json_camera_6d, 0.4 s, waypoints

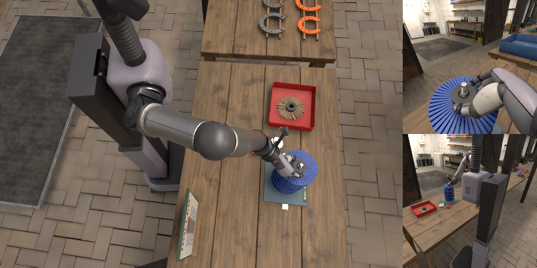R 340 115 910, 78 8 62, 21 90 -38, 26, tips 13 13 105, 13 64 106, 5 38 52, -9 36 47. Base. Camera 1141, -8 -37 -92
{"arm": {"position": [0.340, 0.115, 0.910], "rotation": [0.590, -0.428, -0.684, 0.212, 0.900, -0.380], "gripper": 0.026, "thumb": [0.013, 0.013, 0.105], "index": [0.013, 0.064, 0.106], "middle": [0.005, 0.038, 0.052], "ring": [-0.009, 0.036, 0.047]}, "base": [0.000, 0.000, 0.000]}

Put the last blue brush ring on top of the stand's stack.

{"arm": {"position": [0.340, 0.118, 0.917], "rotation": [0.590, -0.428, -0.685, 0.213, 0.901, -0.379], "gripper": 0.011, "thumb": [0.013, 0.021, 0.104], "index": [0.013, 0.056, 0.105], "middle": [0.005, 0.038, 0.052], "ring": [-0.009, 0.036, 0.047]}, "base": [0.000, 0.000, 0.000]}
